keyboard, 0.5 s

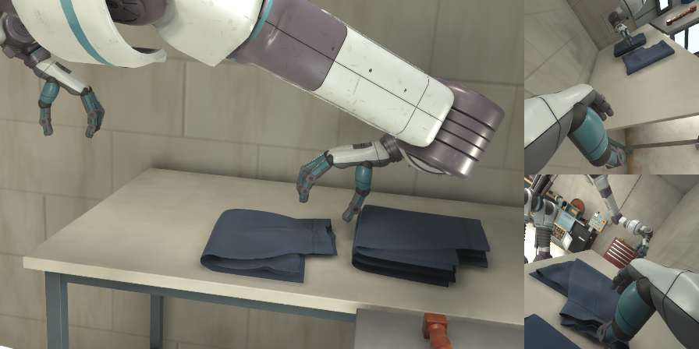R 163 409 1264, -35 93 2, -93 -36 7, 81, tips 22 7 153, 30 109 154, 6 108 154. L -444 323 1466, -1 100 0, -99 -1 -16, 75, tips 21 -10 153, 30 -105 155, 6 -105 154. Base. Camera 500, 2 27 96, 100 -6 0

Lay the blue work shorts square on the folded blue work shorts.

R> a30 r25 s14 k1 l6 x1 L> x1
